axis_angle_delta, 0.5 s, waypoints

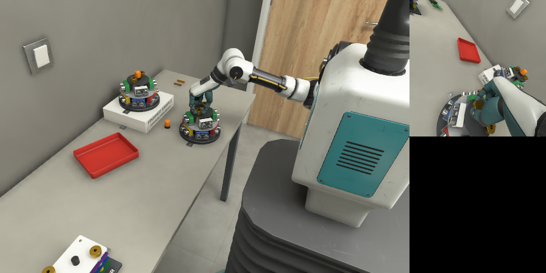R 430 -342 121, 0 0 -100, 89 45 0, 6, tips 15 32 124, 16 63 125, 7 43 69, -10 40 61, -21 40 56. Base. Camera 107 517 737, 25 -74 -63, -92 -38 7

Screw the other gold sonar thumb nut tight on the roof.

position: 0.7 -0.1 0.1; rotation: 0.00 0.00 -1.00 57.1; gripper: 0.0; thumb: 0.2 1.6 -0.5; index: 0.3 -1.6 -0.5; middle: 0.0 0.0 -0.5; ring: 0.0 0.0 -0.4; little: 0.0 0.1 -0.3
base: 0.0 0.0 0.0
